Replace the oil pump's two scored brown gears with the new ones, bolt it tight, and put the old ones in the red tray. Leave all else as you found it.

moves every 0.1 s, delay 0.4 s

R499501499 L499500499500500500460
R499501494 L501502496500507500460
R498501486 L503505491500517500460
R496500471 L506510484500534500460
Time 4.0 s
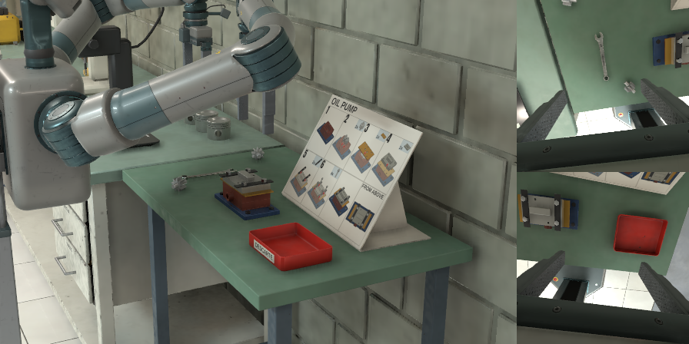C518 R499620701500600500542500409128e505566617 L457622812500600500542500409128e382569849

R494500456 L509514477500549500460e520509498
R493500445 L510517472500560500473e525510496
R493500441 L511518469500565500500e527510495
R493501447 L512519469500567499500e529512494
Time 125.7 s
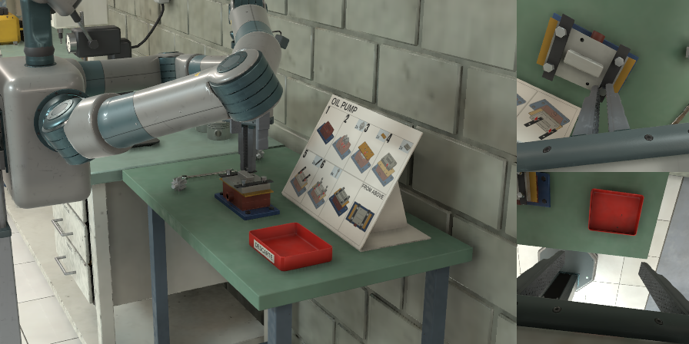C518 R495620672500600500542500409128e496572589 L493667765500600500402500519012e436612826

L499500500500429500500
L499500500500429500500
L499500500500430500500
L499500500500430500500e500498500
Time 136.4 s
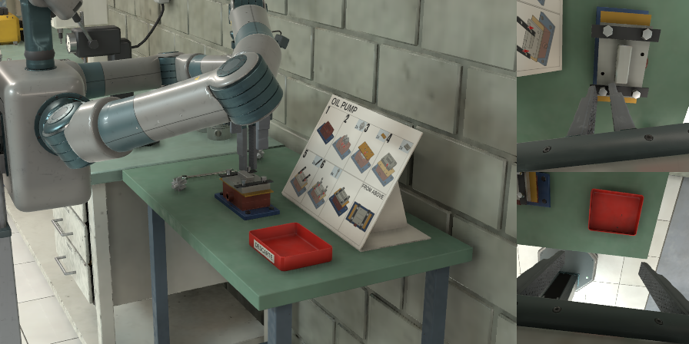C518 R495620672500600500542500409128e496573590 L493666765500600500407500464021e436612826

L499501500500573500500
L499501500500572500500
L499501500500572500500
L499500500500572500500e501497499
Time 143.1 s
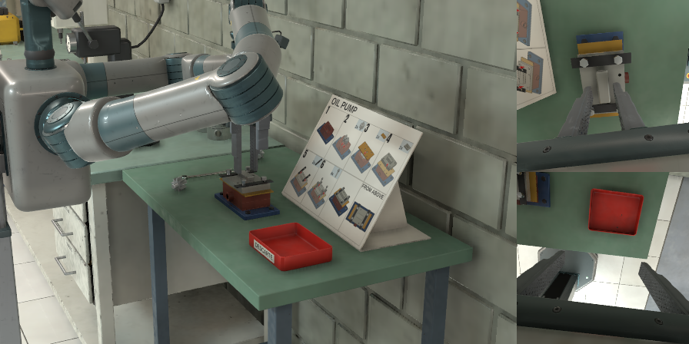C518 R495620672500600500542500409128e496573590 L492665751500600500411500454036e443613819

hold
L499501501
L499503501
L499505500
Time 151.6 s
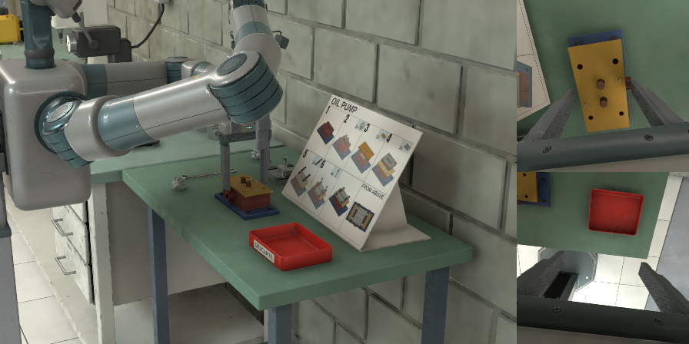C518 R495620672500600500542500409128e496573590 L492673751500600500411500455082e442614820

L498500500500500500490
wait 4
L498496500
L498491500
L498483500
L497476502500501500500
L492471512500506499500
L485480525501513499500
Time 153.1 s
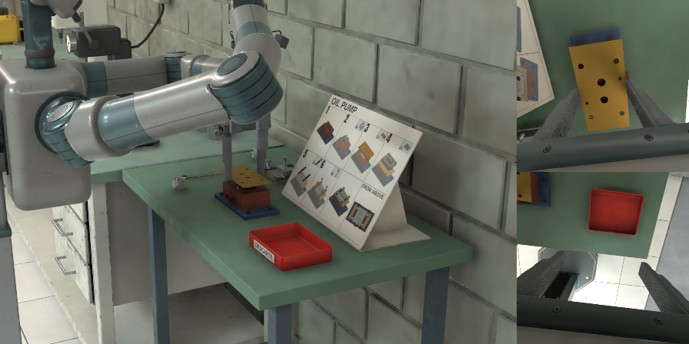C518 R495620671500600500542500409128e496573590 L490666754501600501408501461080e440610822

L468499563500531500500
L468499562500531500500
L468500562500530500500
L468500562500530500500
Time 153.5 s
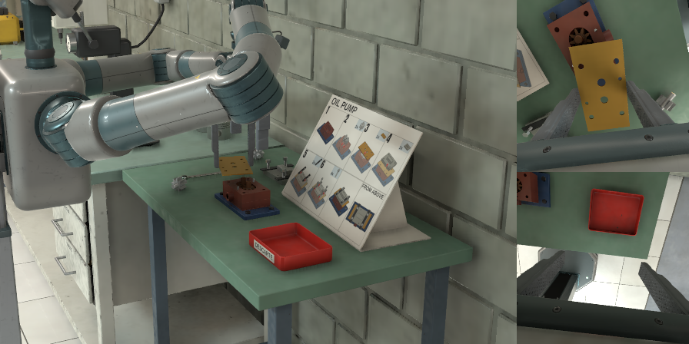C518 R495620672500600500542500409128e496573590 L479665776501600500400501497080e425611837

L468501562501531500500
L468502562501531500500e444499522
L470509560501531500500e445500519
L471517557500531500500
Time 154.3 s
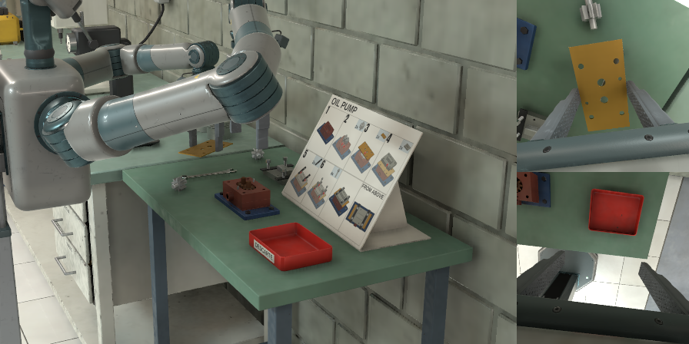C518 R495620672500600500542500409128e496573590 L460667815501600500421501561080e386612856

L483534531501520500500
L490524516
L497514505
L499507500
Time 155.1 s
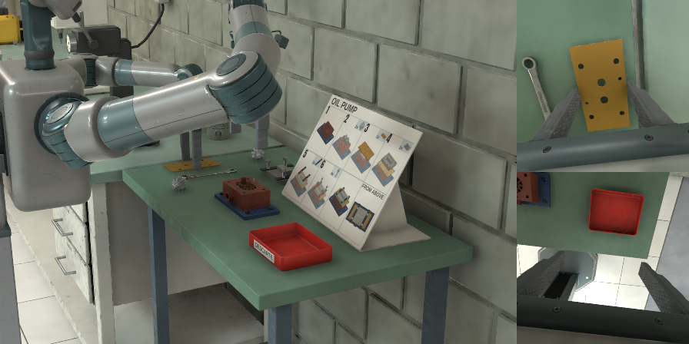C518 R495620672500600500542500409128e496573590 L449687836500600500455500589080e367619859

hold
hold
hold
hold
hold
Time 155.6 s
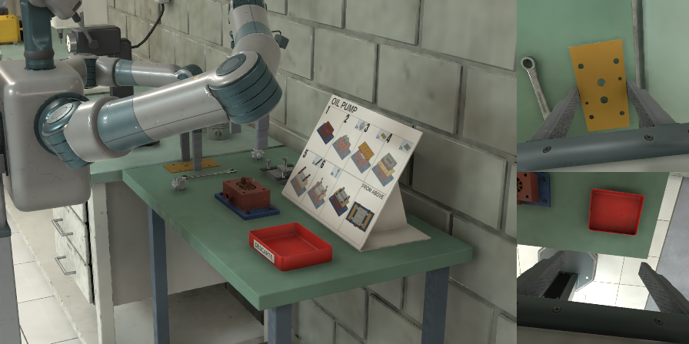C518 R495620672500600500542500409128e496573590 L449687836500600500455500589096e367619859

R499506509500505500460 L499497499
R499512519500512500460 L499491499
R499520535500521500460 L500477500
R498526547500528500460 L500464500e502484501
R498531555500532500460 L500451500e503479501
R498533558500533500500 L499443500
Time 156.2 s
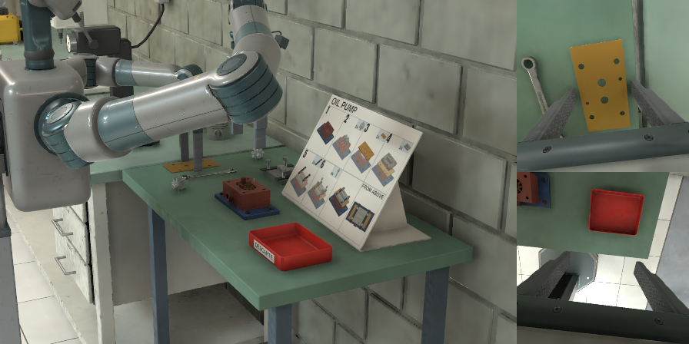C518 R495621674500600500538500407088e497573592 L449686836500600500455500589096e367619859

R498534558501534499500e518494557 L499439500
R498533558501534499500e515494558 L499440499
R498533558501534499500e513496559 L499449499
R498533558501534500500e511499560 L499462499
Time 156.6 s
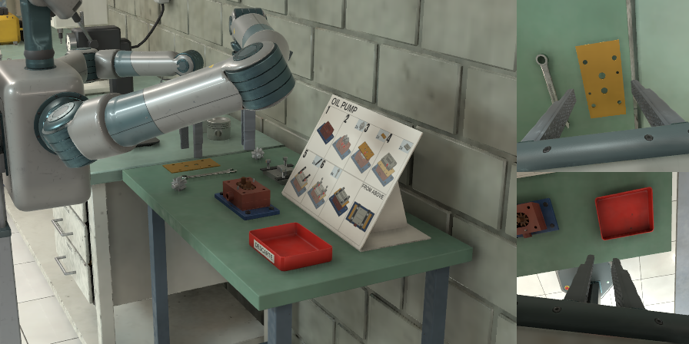C518 R495632694499600499499499400031e504570608 L449669836500600500455500589096e368613859

R499533558501534499500e509502561 L499478499
R498533558501535499500e506503561
R498533559501535499500e504506561
R498533559502535499500e502509561
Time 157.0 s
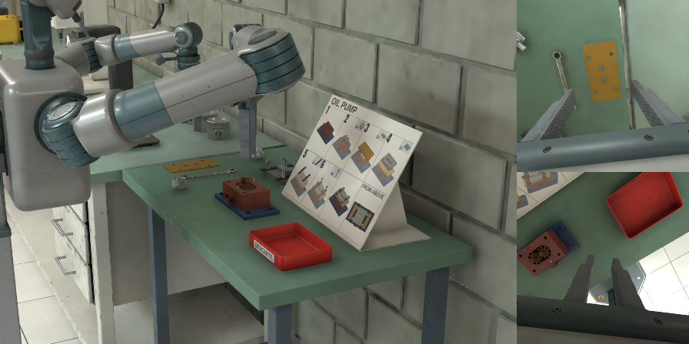C518 R494643714499600499460499408031e508569629 L449652836501600500455500589096e369606859

R499533558502534499500e499510560
R499532555501532499500
R499529541501524500500
R499523525501515500500 L499500499
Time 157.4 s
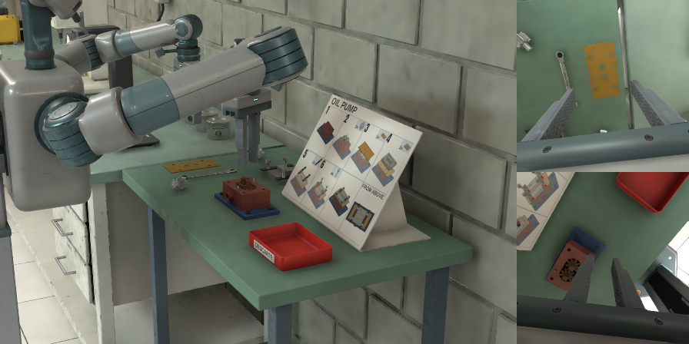C518 R493653731499600499430499428031e510570650 L449651836500600500455500589096e370605859

R500515510
hold
R500502500501501499500
hold
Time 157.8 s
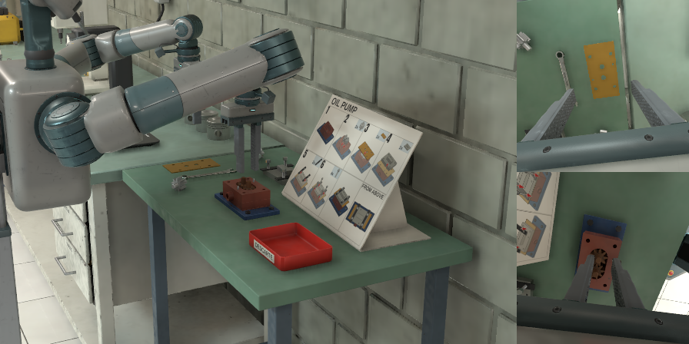C518 R493663747499600499411499454031e509575667 L449651837500600500455500589096e370605859

hold
hold
hold
R500501498
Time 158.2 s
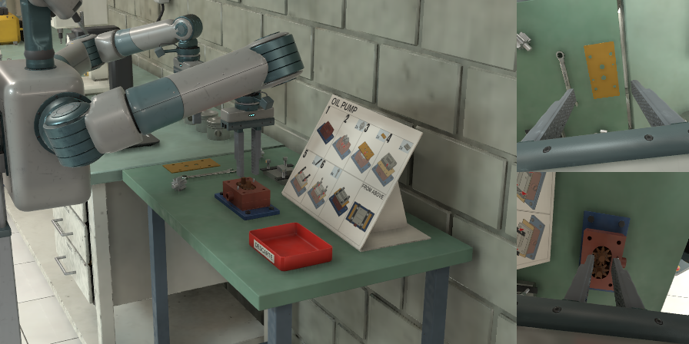C518 R493664748500600500411500455031e509575668 L449651837500600500455500589096e370605859

R500501497 L500500497
hold
R500500497
R500500498
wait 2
R500505499
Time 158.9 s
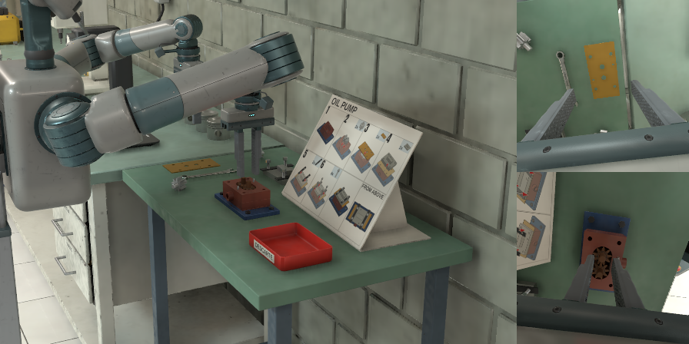C518 R493664748500600500411500455031e509575667 L449650836500600500455500589096e370605859

R500509499
R500515499
R500518500501500500500
R500517500
R500514499
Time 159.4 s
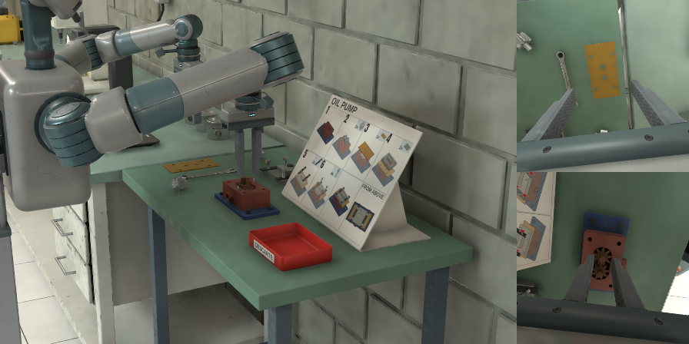C518 R494665747500600500411500455031e509576667 L449650836500600500455500589096e370605859

hold
hold
R500501499
R500501499500500500469
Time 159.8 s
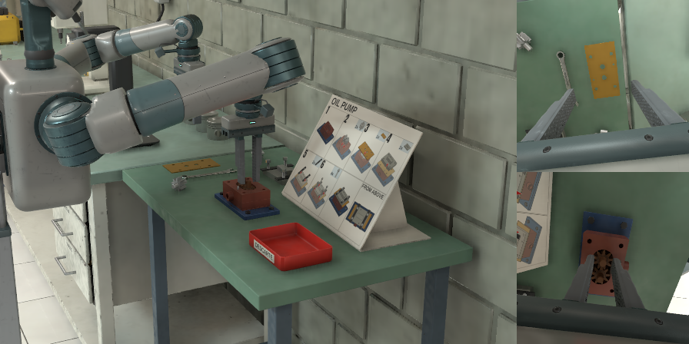C518 R494670748500600500411500455031e510579668 L449650836500600500455500589096e370605859

hold
hold
hold
hold
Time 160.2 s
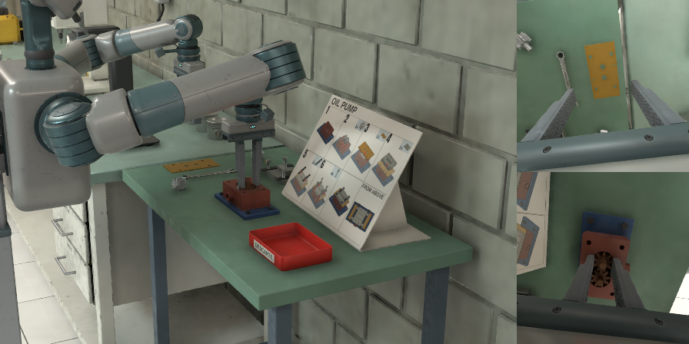C518 R494672748500600500411500455016e510580668 L449650836500600500455500589096e370605859

hold
R499496499
R499490499
R499481499
R499475499
R499472498e495482496
R500472496
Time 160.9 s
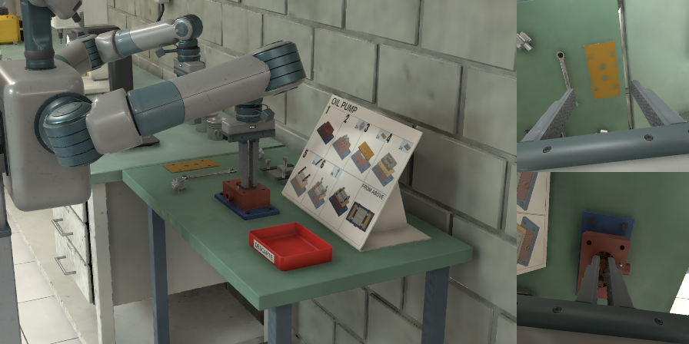C518 R494671748500600500411500455012e510579668 L449651836500600500455500589096e370605859

R503474490
R506478482
R511485466
R516493451
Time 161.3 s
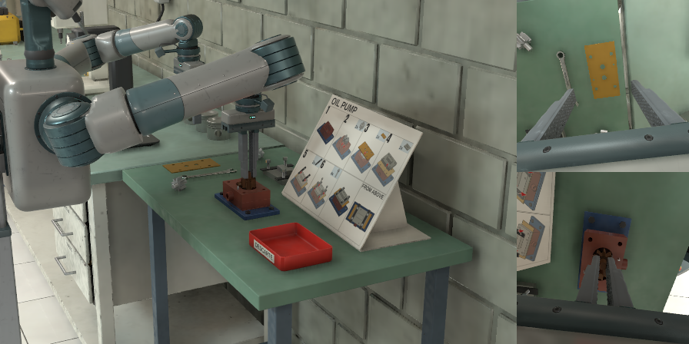C518 R494662747500600500411500455012e509574666 L449650836500600500455500589096e370605859

R519499440e505500441
R520502437e503502437
R520504436e500504437
R521506437e498508438
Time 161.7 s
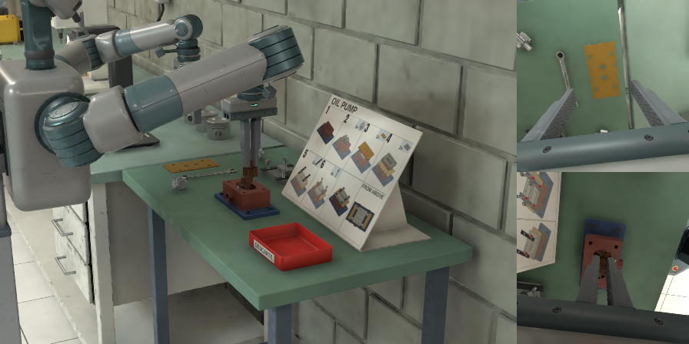C518 R497656738500600500411500455012e510571656 L449651836500600500455500589096e370605859

R521507437e496511438
R521508437e493512438
R520508436e490513439
R520507436e486513440
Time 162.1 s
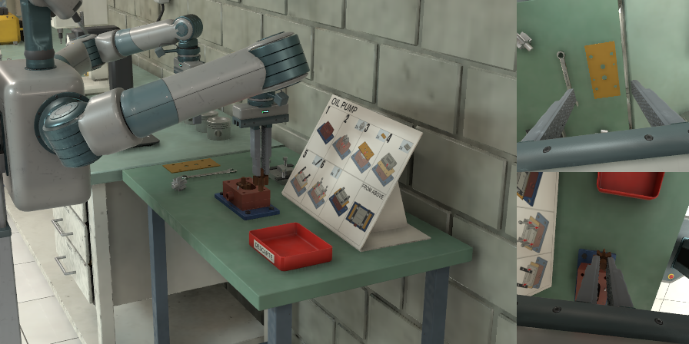C518 R504657720500600501411500455012e510573634 L449650836500600500455500589096e370605859

R520507436e483513441
R520507437
R520508437
R519508440
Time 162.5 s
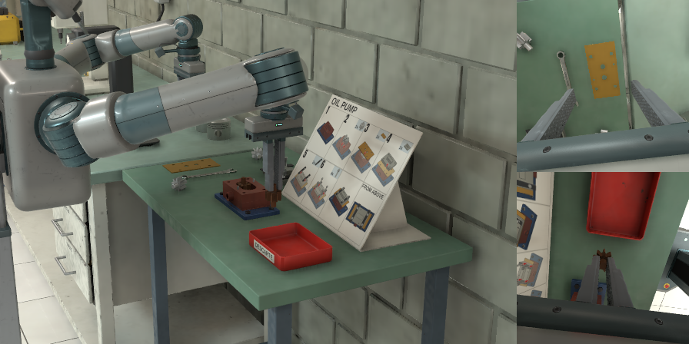C518 R511659699500600501411500455012e507577612 L449650836500600500455500589096e370605859

R514510456
R508512475
R502510491
hold
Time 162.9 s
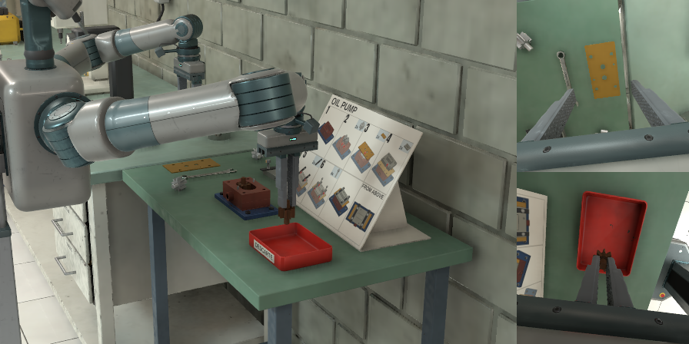C518 R519662675500600501411500455012e501583592 L449650836500600500455500589096e370605859

hold
R499500499 L499500499
hold
hold
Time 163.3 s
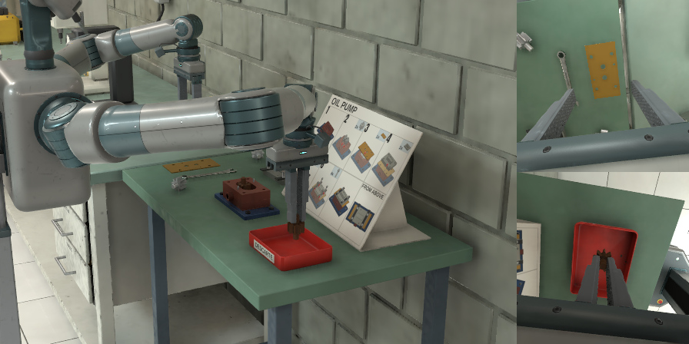C518 R522665669500600500411500455012e499586587 L449650836500600500455500589096e370605859

hold
R499500500
R499500501
hold
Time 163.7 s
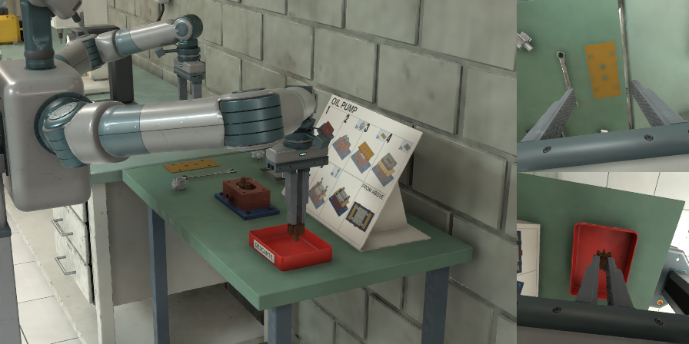C518 R522665668500600500411500455012e498586587 L449650836500600500455500589096e370605859

R499500501
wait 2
R499504500
R499509500
R499517499e502503502
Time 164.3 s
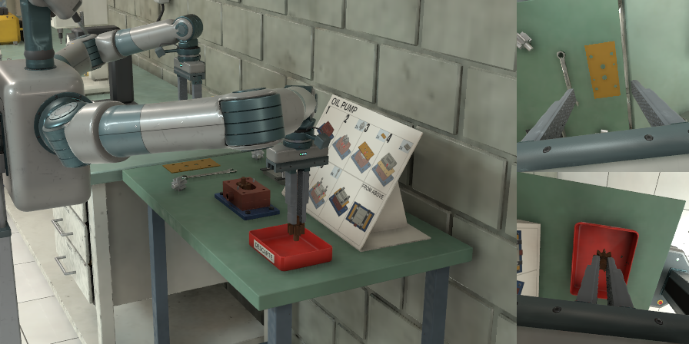C518 R522665669500600500411500455012e499586588 L449650836500600500455500589096e370605859

R499522499
R499522499
R499517499
R499511500
R499506500
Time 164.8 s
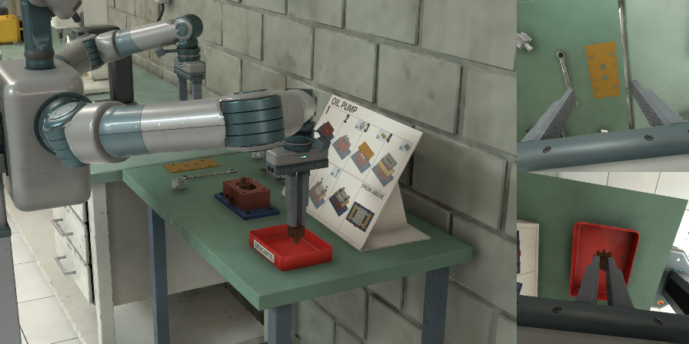C518 R522670669500600500411500455012e499587588 L449650836500600500455500589096e370605859

hold
hold
hold
R499501499500500500518
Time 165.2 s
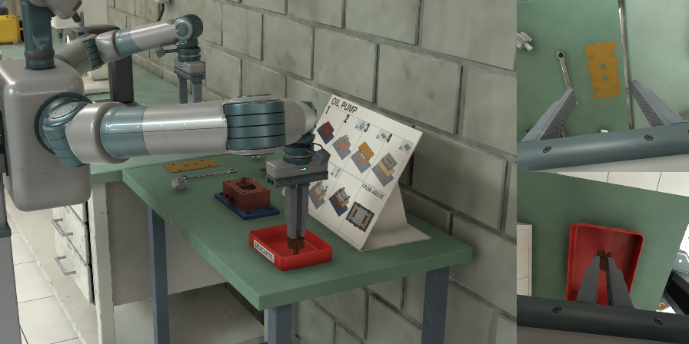C518 R522675669500600500411500455012e500589589 L449650836500600500455500589096e370605859

hold
hold
hold
hold
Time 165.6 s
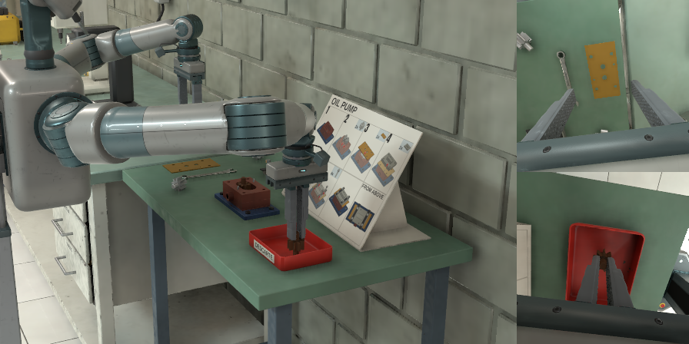C518 R521675669500600500411500455030e500590589 L449650836500600500455500589096e370605859

hold
R499496500
R499490501
R498482505
R495479511
R489483528
R483490545e518484541
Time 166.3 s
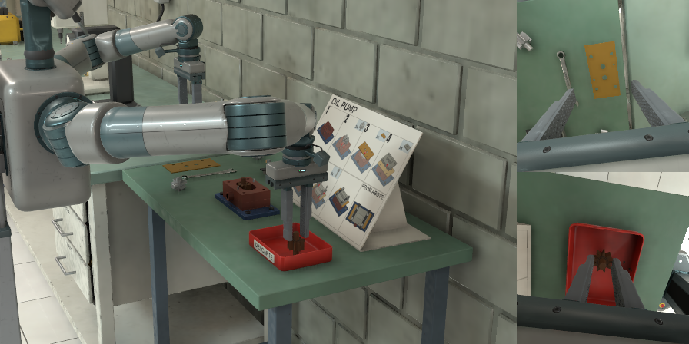C518 R521674669500600500411500455030e500589588 L449650836500600500455500589096e370605859

R479496558e522482553
R477498562e522483559
R477498563e520487561
R477498562e517489562
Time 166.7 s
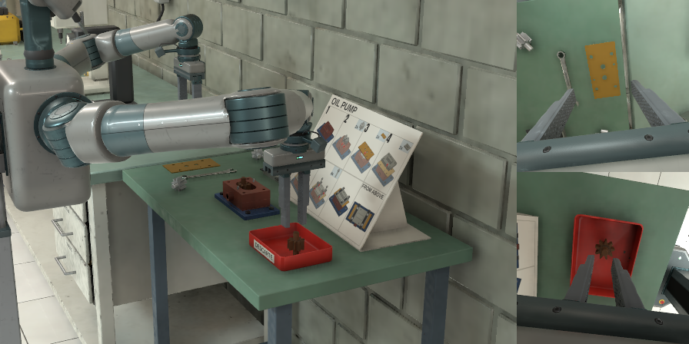C518 R518668679500600500411500455030e502585595 L449650836500600500455500589096e370605859

R477498562e514491563
R477498562e511493563
R477498562e508494563
R477498562e504494565
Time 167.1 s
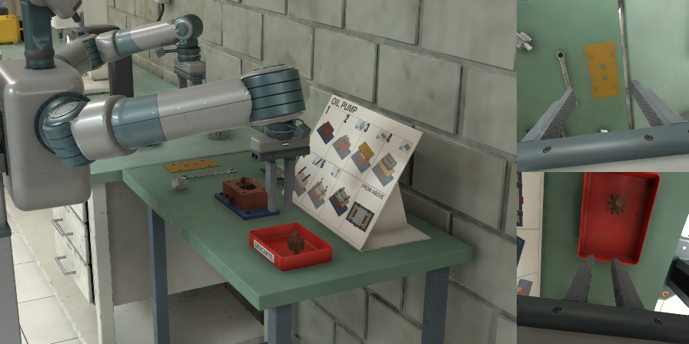C518 R511667698500600500411500455030e509580616 L449650836500600500455500589096e370605859

R477499562e501495565
R476499562e498496565
R477500562e495498564
R477501561
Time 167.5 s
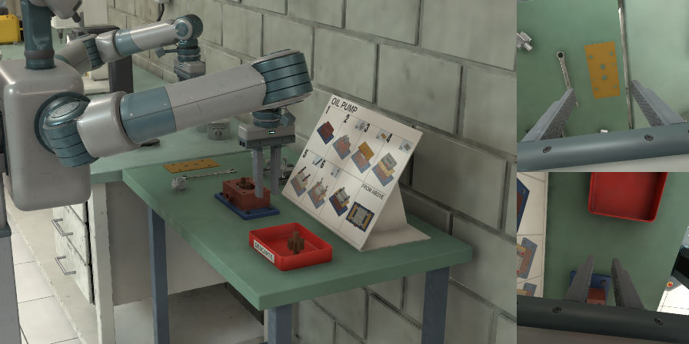C518 R503666719500600499411500455030e512578638 L449650836500600500455500589096e370605859

R478503558
R480505552
R487510535
R493515519
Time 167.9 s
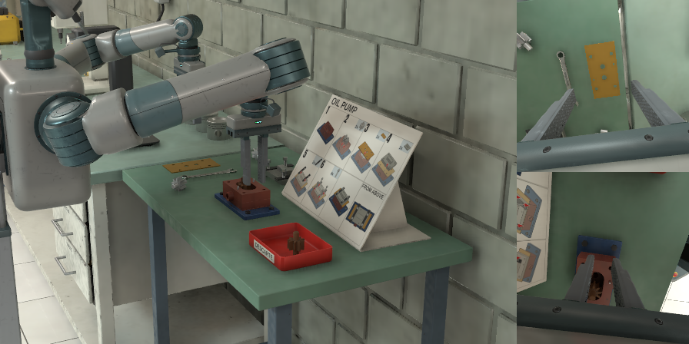C518 R494666743500600499411499455030e511576660 L449651836500600500455500589096e370605859

R498516505
R499513500
R499508499
hold
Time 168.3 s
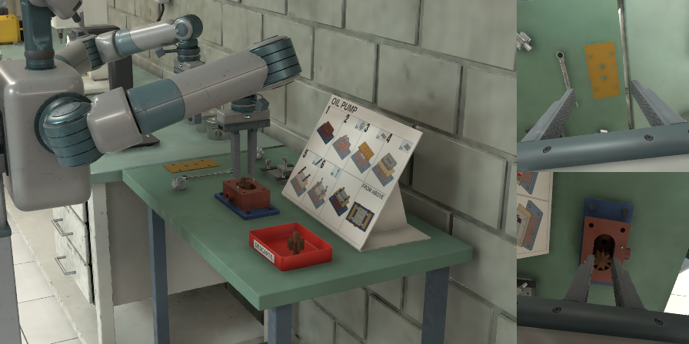C518 R490669755500600499411500455030e508579675 L449651836500600500455500589096e370605859

hold
hold
R500500498500499500470
hold
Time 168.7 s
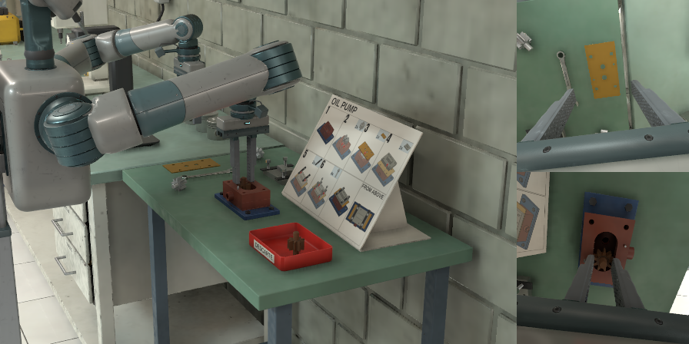C518 R490672755500600500411500455030e508581676 L449650836500600500455500589096e370605859

hold
hold
hold
hold
hold
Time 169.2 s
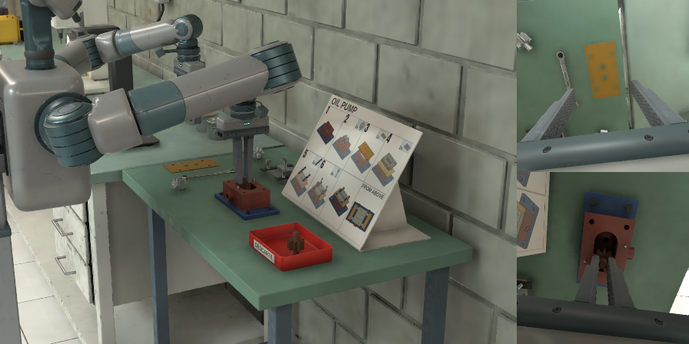C518 R490672755500600500411500454012e508581675 L449650836500600500455500589096e370605859

hold
R500500498
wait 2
R500495498
R500489498
R500480498
R500474498
R500471497e495480496
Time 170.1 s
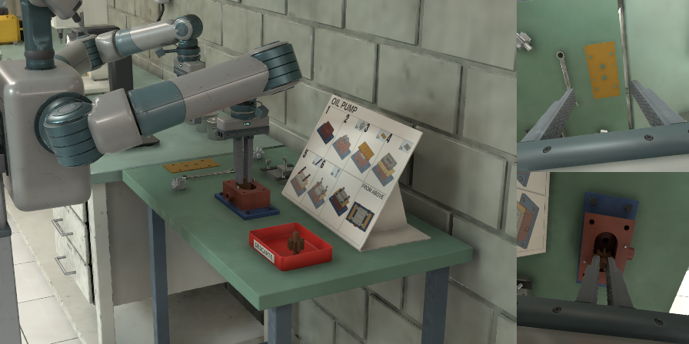C518 R490671755500600500411500454012e509581675 L449650836500600500455500589096e370605859

R500471495
R503474487
R507479476
R513486460
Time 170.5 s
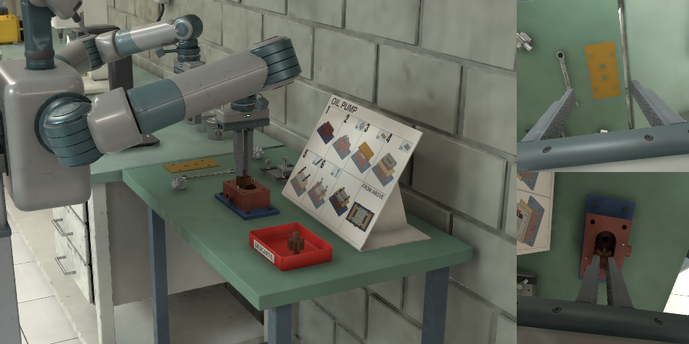C518 R490664755500600500411500454012e508577674 L449650836500600500455500589096e370605859

R517493446
R520498437
R520501433e506501434
R521502433e503503434
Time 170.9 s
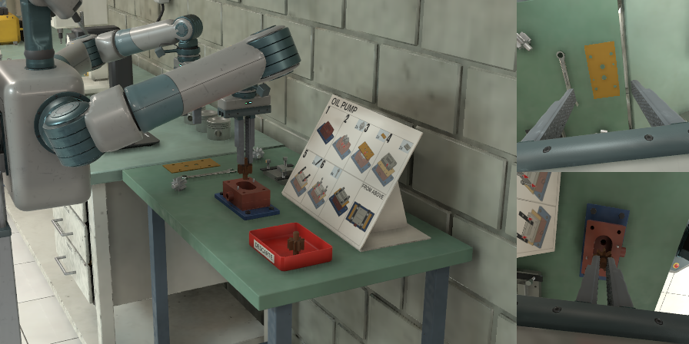C518 R492656748500600500411500454012e508572666 L449651836500600500455500589096e370605859

R520503434e500505434
R521506434e497508434
R520509434e494510435
R520511434e491512435
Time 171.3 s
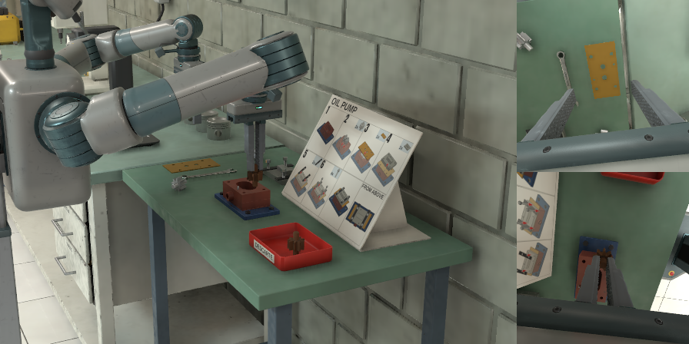C518 R501656724500600501411500454012e511572644 L449650836500600500455500589096e370605859

R520512435e489515437
R520512435e486517438
R519513438e484518442
R514514453e487515458
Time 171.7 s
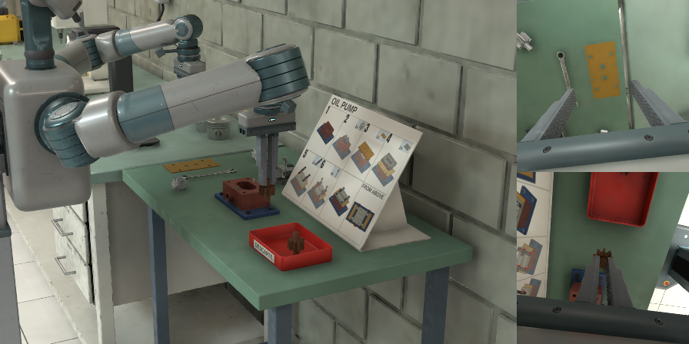C518 R508659702500600501411500454012e509576621 L449650836500600500455500589096e370605859

R508514472
R503510489
hold
hold
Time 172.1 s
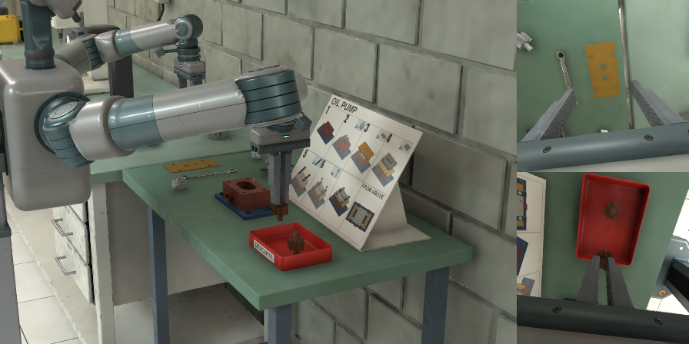C518 R514663684500600501411500454012e505582601 L449650836500600500455500589096e370605859

hold
R499504499
R499510500
R499518500
